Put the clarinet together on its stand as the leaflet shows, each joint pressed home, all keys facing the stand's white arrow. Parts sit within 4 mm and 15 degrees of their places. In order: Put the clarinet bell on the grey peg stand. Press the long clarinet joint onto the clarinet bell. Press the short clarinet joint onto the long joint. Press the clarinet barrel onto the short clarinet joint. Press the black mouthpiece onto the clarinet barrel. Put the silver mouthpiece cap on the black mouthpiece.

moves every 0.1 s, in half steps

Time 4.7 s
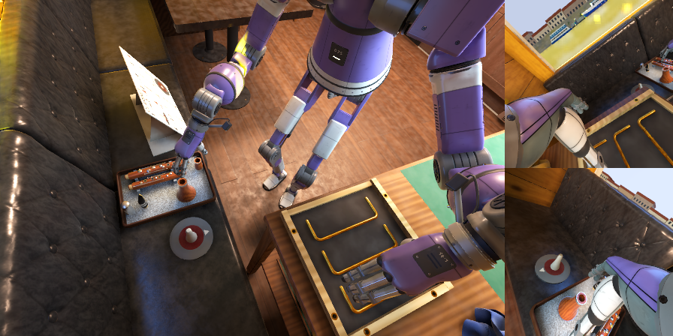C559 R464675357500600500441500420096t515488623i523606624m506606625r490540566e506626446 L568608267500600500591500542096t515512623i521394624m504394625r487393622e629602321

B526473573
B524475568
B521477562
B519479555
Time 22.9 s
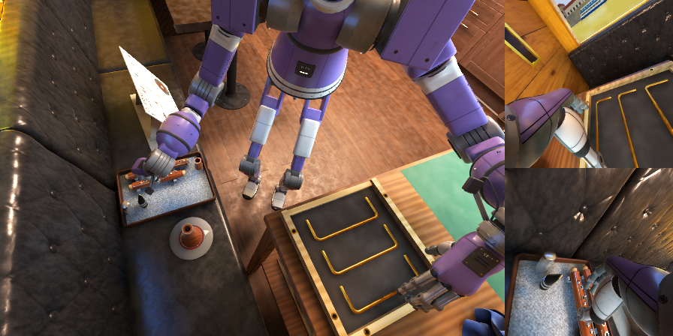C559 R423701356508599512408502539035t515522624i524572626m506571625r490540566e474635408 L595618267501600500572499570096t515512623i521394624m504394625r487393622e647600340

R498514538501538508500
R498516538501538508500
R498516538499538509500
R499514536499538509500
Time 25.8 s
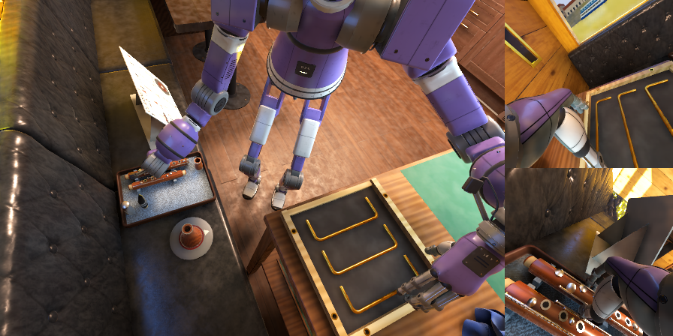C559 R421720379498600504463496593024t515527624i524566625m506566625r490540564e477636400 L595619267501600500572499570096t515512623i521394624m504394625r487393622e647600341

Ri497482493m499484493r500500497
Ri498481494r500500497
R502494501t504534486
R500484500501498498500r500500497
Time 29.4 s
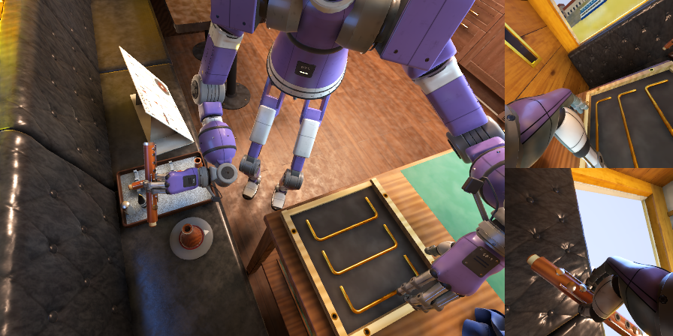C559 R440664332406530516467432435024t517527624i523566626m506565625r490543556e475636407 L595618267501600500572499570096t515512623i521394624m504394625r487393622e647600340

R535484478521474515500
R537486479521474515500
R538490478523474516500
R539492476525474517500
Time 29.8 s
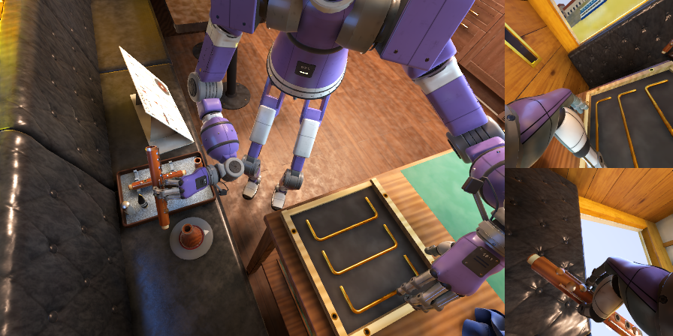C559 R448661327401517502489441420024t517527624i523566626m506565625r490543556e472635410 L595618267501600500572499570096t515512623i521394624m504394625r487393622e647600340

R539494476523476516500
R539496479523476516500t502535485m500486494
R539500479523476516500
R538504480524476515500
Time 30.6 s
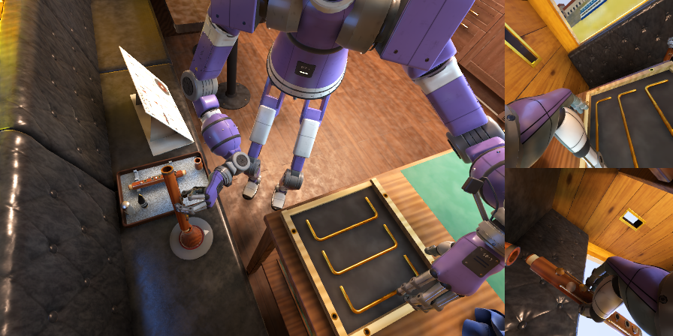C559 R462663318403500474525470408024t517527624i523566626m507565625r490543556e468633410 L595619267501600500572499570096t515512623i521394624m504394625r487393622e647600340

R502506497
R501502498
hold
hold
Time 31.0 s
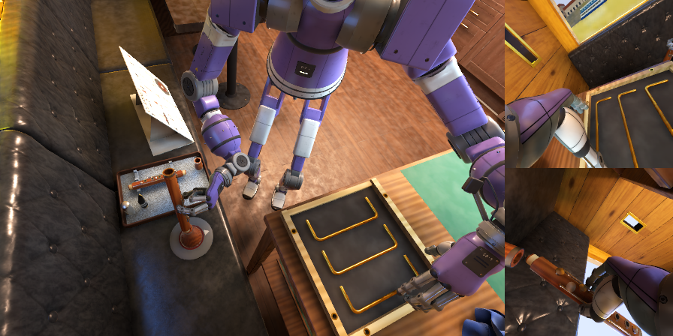C559 R462664317404500473526471408024t517527624i523566626m507565625r490543556e468633410 L595618267501600500572499570096t515512623i521394624m504394625r487393622e647600340

R502506501504496501500
R503514502507496500500
R503514502t501535485i498481493
R502510501502498501500
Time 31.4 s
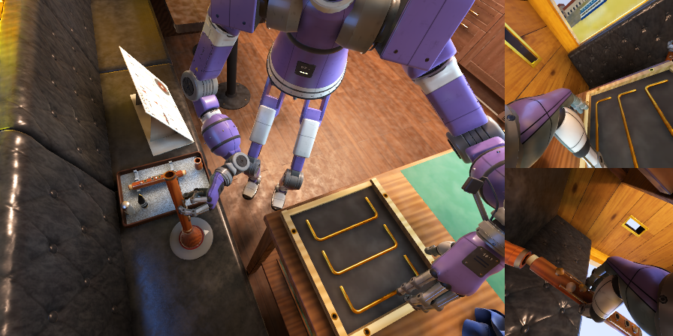C559 R463666318404500471528474407024t516527624i524565625m507565625r490543556e468633410 L595618267501600500572499570096t515512623i521394624m504394625r487393622e647600340

R499506504
R497502508500500500500
R496502509
R496502509
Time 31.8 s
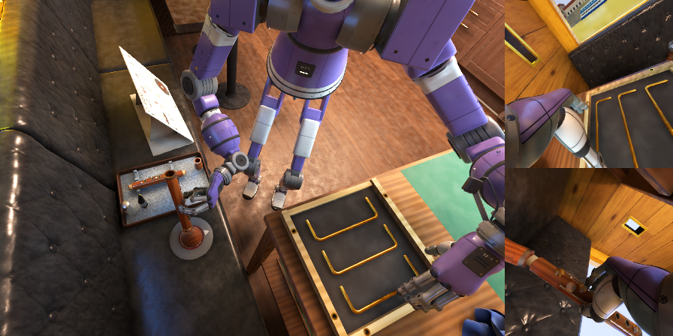C559 R462667319404500471528474408024t516527624i524566626m507565625r490543556e468633411 L595618267501600500572499570096t515512623i521394624m504394625r487393622e647600340

R499502504504500501500
R502502497509500501500
R504498483517500504500
R508494471524500507500
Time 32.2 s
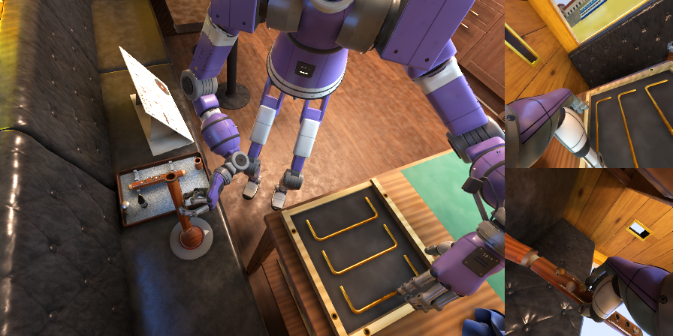C559 R463667317404500471529483406024t517527624i524566626m507565625r490543556e468633411 L595619267501600500572499570096t515512623i521394624m504394625r487393622e647600340

R511496464530500509500
R513498465530500509500
R511500471523500506500
R505502482515500503500
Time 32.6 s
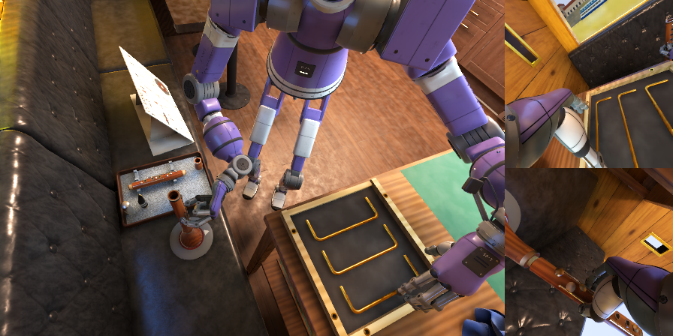C559 R465667311404500471529502404024t516527624i524566626m507566625r490543556e470634407 L595619267501600500572499570096t515512623i521394624m504394625r487393622e647600340

R502502490
hold
hold
hold
R499502502500498500500t502541480i496477491m498481491
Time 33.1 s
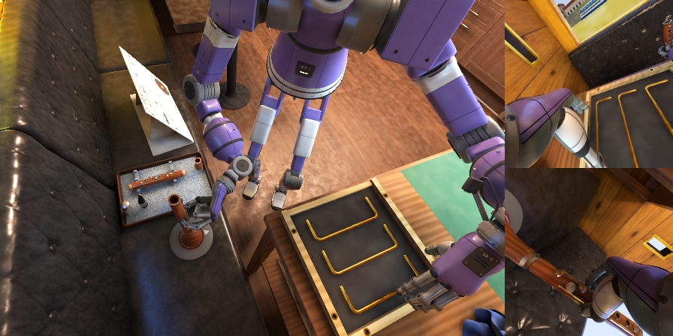C559 R465667310404501471529504404024t516527624i524566626m507566625r490543556e470634406 L595618267501600500572499570096t515512623i521394624m504394625r487393622e647600340

R499506502500498497500t503543479m498480491
R500510503t503543478i497476490
R500512503500498497500
R500512503
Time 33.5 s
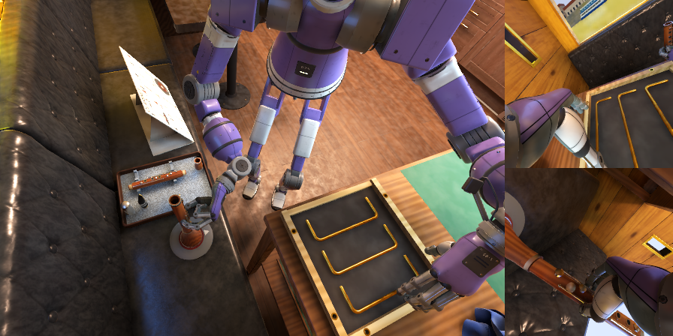C559 R465669310405502470530503405023t515528624i525566625m506566625r490543556e470634406 L595618267501600500572499570096t515512623i521394624m504394625r487393622e647600340

R500512503
R502518504
R502522504
R501524506506500499500
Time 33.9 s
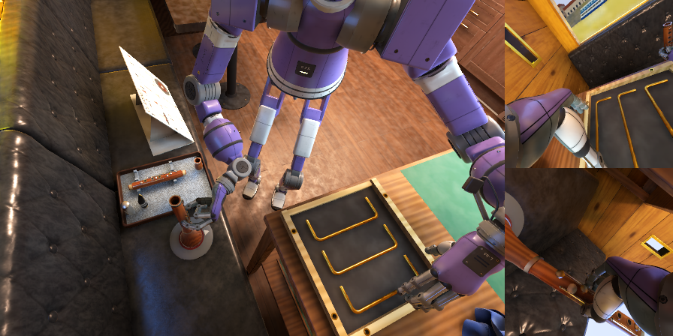C559 R465670310405501470530501405023t512528624i525566625m505566625r490543556e470634406 L595618267501600500572499570096t515512623i521394624m504394625r487393622e647600341

R501524506
Rt509543478m500480490
hold
hold
R501514506
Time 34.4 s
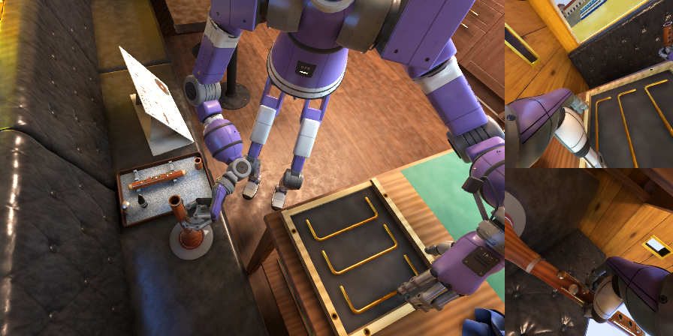C559 R465671310405501470530502405023t511528624i525566625m505566625r490543556e471634405 L595618267501600500572499570096t515512623i521394624m504394625r487393622e647600341

R502512504504500498500t507534487i497482494m500484493
R500508503501500498500t502512497i499494498m500494498
R502504501t500499500i500501500m500501500
R502502501502498501500t500499500
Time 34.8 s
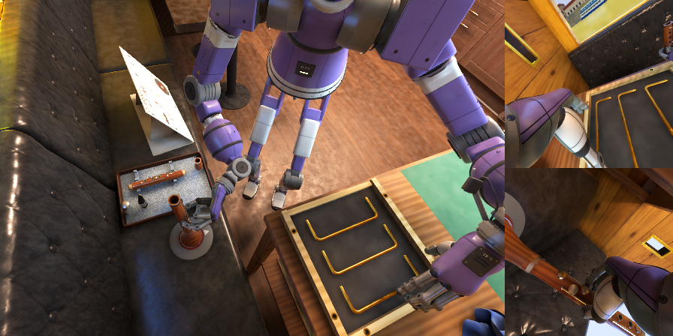C559 R465671310405501469531501405027t510525624i524567626m505567625r490543556e471634406 L595619267501600500572499570096t515512623i521394624m504394625r487393622e647600340

R502500501t500499500i500502500m500502500
R503500502500500500500t500499500i500502500m500502500
R510500502t501495500i500505500m500505500r500499502
R523500506t503490500i500510500m501510500r500499505
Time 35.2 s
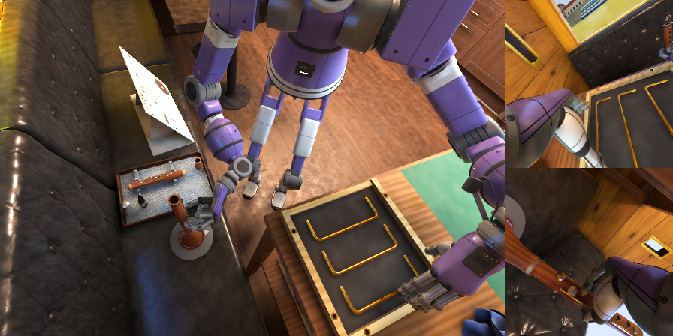C559 R467671310405501469531502405035t511522624i525571626m505571625r490542557e471634406 L595618267501600500572499570096t515512623i521394624m504394625r487393622e647600340

R531498512497502500500t504490500i499511500m501512500r500499505
R538498519493504500500i499507500m501507500r500499506
R540498526487508498500t502502500i499498500m501498500r500499505
R532498537478514497500r500499504e530510502
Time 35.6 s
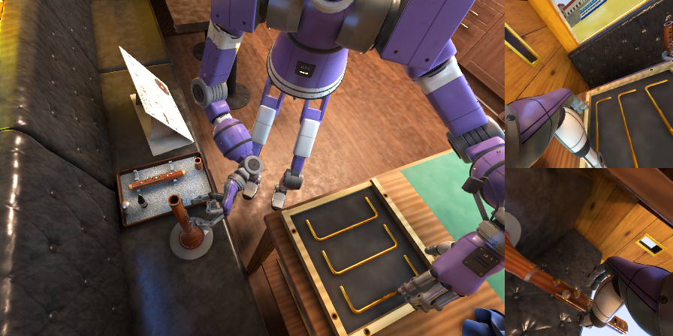C559 R474670315404500473527494404047t514516624i523578626m506578625r490541564e476636407 L595618267501600500572499570096t515512623i521394624m504394625r487393622e647600340

R519498543472516495500
R505496545469518495500t500502500
R495496548467520494500r500500501
R485498548467520491500
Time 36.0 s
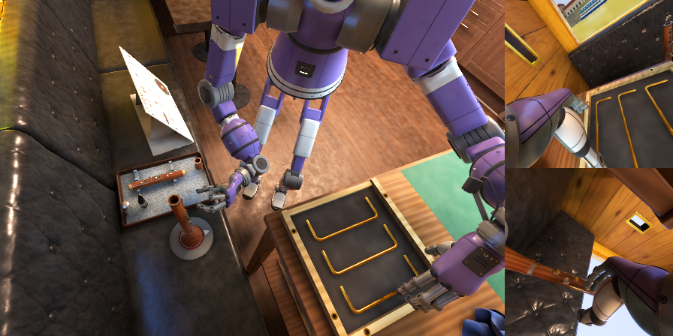C559 R475670326401500486513471405042t515518624i523575626m506575625r490540566e481638409 L595618267501600500572499570096t515512623i521394624m504394625r487393622e647600340

R481498545467520491500
R474500543468520490500
R471500538469520488500
R467502536469520488500
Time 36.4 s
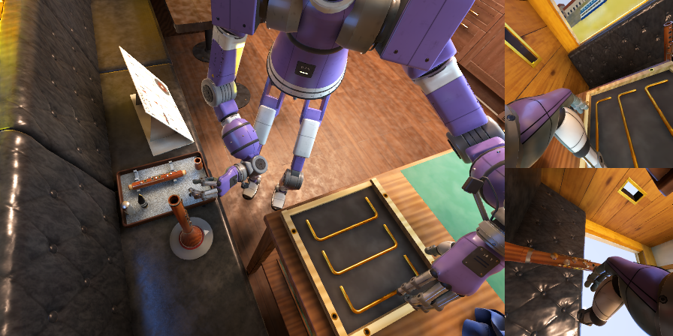C559 R469670335400508500496448414042t515518624i523575626m506575625r490540566e484638411 L595618267501600500572499570096t515512623i521394624m504394625r487393622e647600340

R466502535469522488500e514502508
R465502532470522486500e522502511
R464504531470522486500e519502508
R464506526472520485500
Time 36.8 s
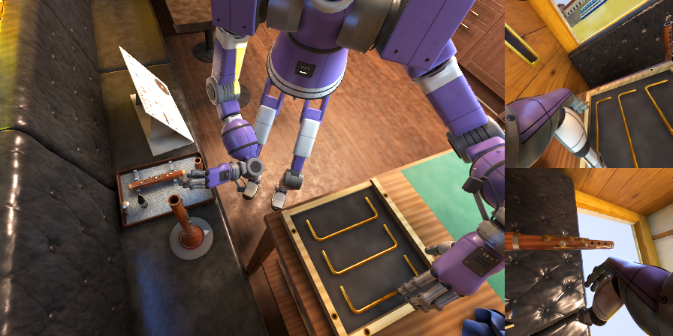C559 R461671343403519513478432430042t515518624i523575626m506575625r490540566e487639413 L595618267501600500572499570096t515512623i521394624m504394625r487393622e647600340

R463508525472522485500
R463510525472524485500
R467510523474522484500
R468512521474522484500
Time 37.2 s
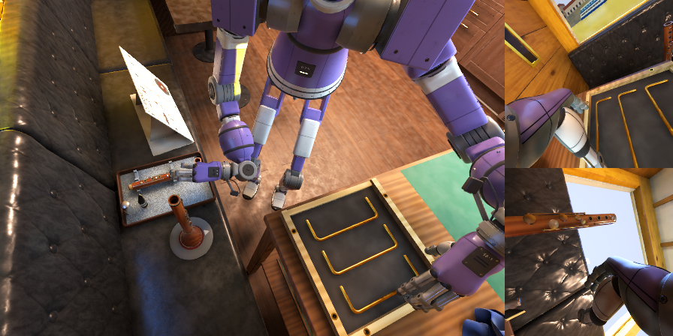C559 R454674348409534522459424450042t515518624i523575626m506575625r490540566e488639413 L595618267501600500572499570096t515512623i521394624m504394625r487393622e647600340

R465514522473524483500
R466514520474526482500
R468514517475524483500
R468518517475524483500
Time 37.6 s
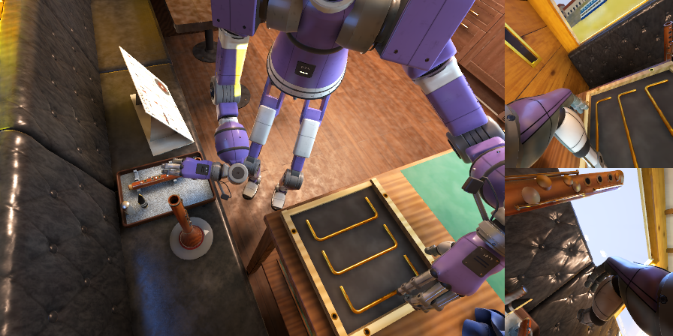C559 R447678353419551530442423474042t515518624i523575626m506575625r490540566e489639412 L595618267501600500572499570096t515512623i521394624m504394625r487393622e647600340

R470520515475526483500
R472520515477526484500
R472520515477526484500
R472522515477526484500
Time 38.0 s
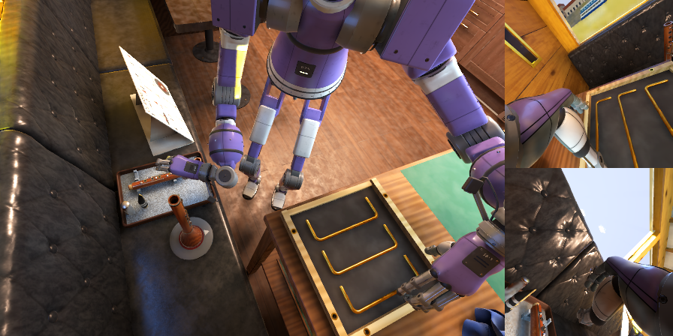C559 R441683356433566534430429500042t515518624i523575626m506575625r490540566e490639409 L595618267501600500572499570096t515512623i521394624m504394625r487393622e647600340

R474522513477526484500
R475524512477528484500
R475524512477528484500
R478524511477526484500e489498485
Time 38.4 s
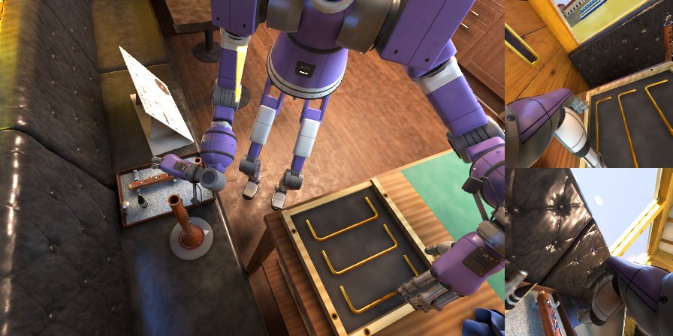C559 R436689359449579534425440526042t515518624i523575626m506575625r490540566e491639406 L595618267501600500572499570096t515512623i521394624m504394625r487393622e647600340

R478526511477528484500e485498487
R478526511479528485500e490498483
R479526509479528485500
R480526511479528485500
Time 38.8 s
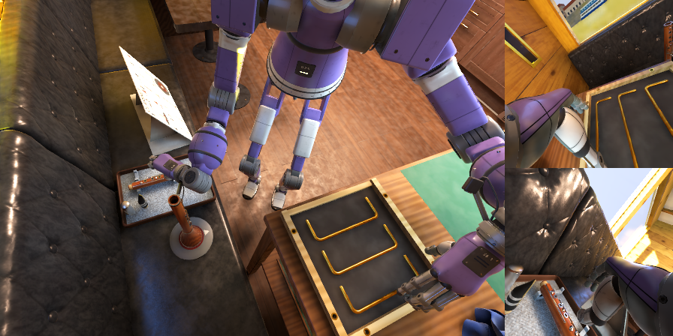C559 R432695361465589529427455551042t515518624i523575626m506575625r490540566e488639402 L595618267501600500572499570096t515512623i521394624m504394625r487393622e647600340

R480526511479528485500
R480526511479528485500
R480526511479530485500
R480526511479530488500
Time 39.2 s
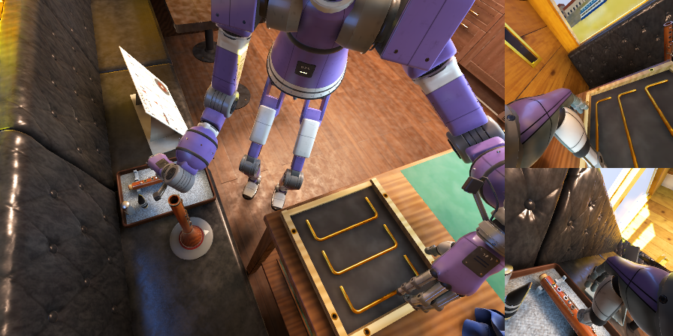C559 R428701363481596520436472572042t515518624i523575626m506575625r490540566e487638399 L595618267501600500572499570096t515512623i521394624m504394625r487393622e647600341

R480526511479530488500
R480526511479530488500
R482526512480528486500
R484524513479528488500
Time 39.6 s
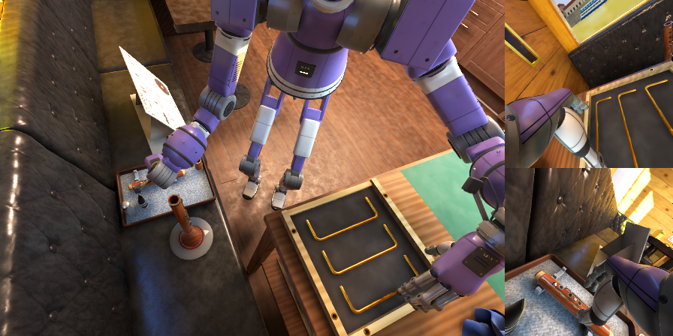C559 R425707365494599508452490587042t515518624i523575626m506575625r490540566e484637395 L595618267501600500572499570096t515512623i521394624m504394625r487393622e647600341

R486520510483524490500
R489516509487520494500
R493510507493512495500
R496504502497506498500
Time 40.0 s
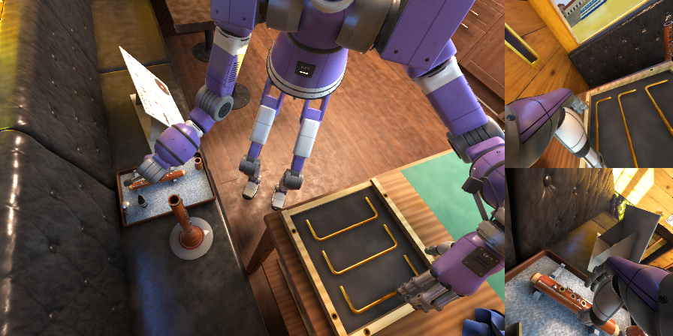C559 R423710366499600501463499593042t515518624i523575626m506575625r490540566e481636394 L595618267501600500572499570096t515512623i521394624m504394625r487393622e647600341

hold
hold
hold
R500508503500498500500
R500520503
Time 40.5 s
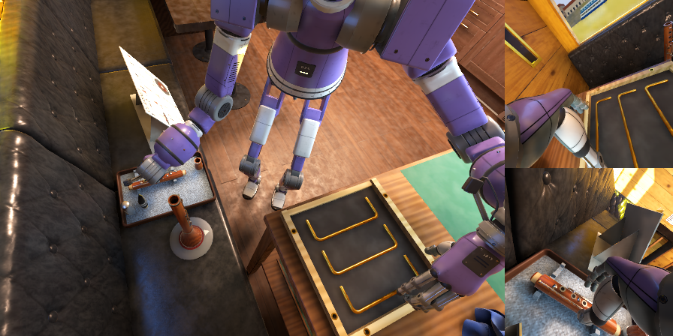C559 R423711366499600500463499593042t515518624i523575626m506575625r490540566e481636394 L595618267501600500572499570096t515512623i521394624m504394625r487393622e647600340

R502532501
R500538500498500499500
R498536499
R498528499t500502500i500496500m500497500
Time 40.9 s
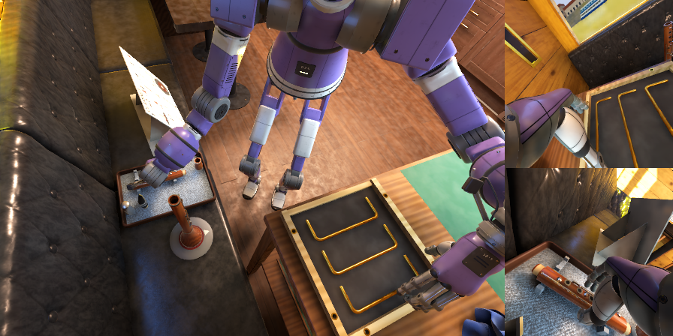C559 R423719366500600500463500593042t515518624i523575626m506575625r490540566e479635391 L595618267501600500572499570096t515512623i521394624m504394625r487393622e647600340

R500516500t500504500i500494500m500495500
R502508501t500504500i500494500m500495500
R500504500t500504500i500494500m500495500
Rt500504500i500494500m500495500
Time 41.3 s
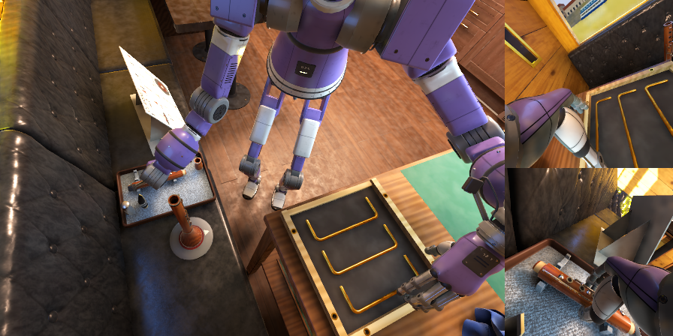C559 R423720366500600500463500593031t515523624i523568626m506569625r490540566e478634389 L595618267501600500572499570096t515512623i521394624m504394625r487393622e647600340

R500500500t500504500i500494500m500495500
Rt500504500i500499500m500495500
Rt500499500m500494500
Rt501513497i499491497m500494497r500500499
